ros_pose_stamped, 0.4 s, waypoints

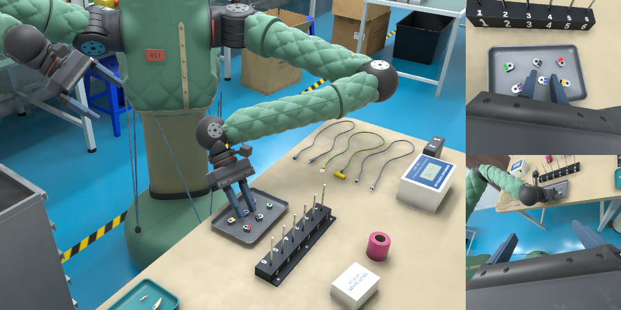R 621 -149 276, 16 77 -61, 86 -41 -29, 110. L 766 166 22, 59 32 -74, 49 -87 0, 27. Camera 1621 18 751, -83 11 -55, 13 99 0
right_pose: {position: {x: 0.6211, y: -0.1487, z: 0.2761}, orientation: {x: -0.792, y: -0.425, z: -0.282, w: 0.336}}
right_gripper: {position: 0.1100}
left_pose: {position: {x: 0.7658, y: 0.1658, z: 0.0217}, orientation: {x: -0.903, y: -0.234, z: -0.348, w: 0.090}}
left_gripper: {position: 0.0273}

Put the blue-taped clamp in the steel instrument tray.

right_pose: {position: {x: 0.6208, y: -0.1487, z: 0.2763}, orientation: {x: -0.791, y: -0.425, z: -0.282, w: 0.337}}
left_pose: {position: {x: 0.7624, y: 0.1638, z: 0.0518}, orientation: {x: -0.904, y: -0.235, z: -0.347, w: 0.088}}
